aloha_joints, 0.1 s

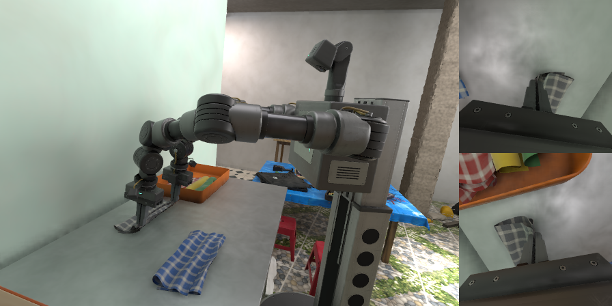R joints 96 -3 -117 68 -67 9 90, 605 -44 46, 11 -4 -99, -94 31 -11, 3. L joints 95 9 -119 59 -62 15 36, 671 155 47, 11 -4 -99, 94 -31 12, 3. Torso joints 678. Base. Camera 429 886 452, -3 -98 -21, -100 1 8
[1.657, 0.151, -2.076, 1.026, -1.082, 0.260, 0.629, 0.03, 1.677, -0.045, -2.043, 1.186, -1.165, 0.158, 1.579, 0.02, 0.678, 0.000, 0.000, 0.000]

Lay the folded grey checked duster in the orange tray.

[1.663, 0.135, -2.083, 0.998, -1.098, 0.283, 0.617, 0.00, 1.683, -0.039, -2.037, 1.179, -1.168, 0.175, 1.567, 0.00, 0.678, 0.000, 0.000, 0.000]
